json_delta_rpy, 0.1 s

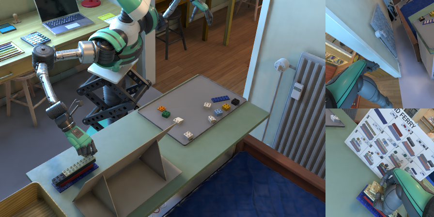R 237 -687 87, 2 1 -100, 98 -19 2, 11, tips 18 29 107, 18 64 108, 6 45 62, -10 42 56, -22 42 51. L 362 436 211, 0 0 -100, -100 0 0, 96, tips 15 12 123, 21 -106 124, 4 -106 125, -13 -107 122, -28 -104 102. Base. Camera 876 -1442 1115, -29 71 -64, 92 38 1

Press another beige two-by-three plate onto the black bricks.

{"right": {"position": {"x": -9.1, "y": -21.8, "z": 0.4}, "rotation": {"roll": 0.2, "pitch": 0.0, "yaw": -2.7}, "grip": 0.00}}
